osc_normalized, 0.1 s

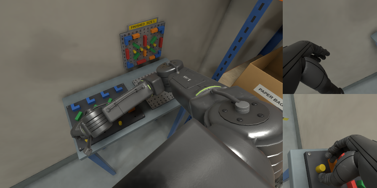R 401 16 930, 0 0 -100, 80 60 0, 30, tips 12 18 104, 20 61 105, 5 60 105, -8 34 55, -17 33 50. L 460 221 1208, 0 0 -100, -100 0 0, 81, tips 13 10 103, 18 -89 104, 3 -90 105, -11 -90 102, -24 -88 86. Base. Head -38 53. Camera 112 -45 1479, 47 -38 -80, -62 -78 0

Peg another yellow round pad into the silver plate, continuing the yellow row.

[0.002, -0.001, -0.035, 0.000, 0.000, 0.000, 0.34, -0.001, 0.025, 0.000, 0.000, -0.022, -0.003, 0.000, -0.025, 0.000, 0.000, 0.000, 0.000, 0.000, 0.000, 0.000, 0.000, 0.000, 0.000, 0.000, 0.000, 0.000, -1.00, 0.000, 0.000, 0.000, 0.000, 0.000, 0.000, 0.000, 0.000, 0.000, 0.000, 0.000, 0.000, 0.000, 0.000, 0.000, 0.000, 0.000, 0.000, 0.000, 0.000]
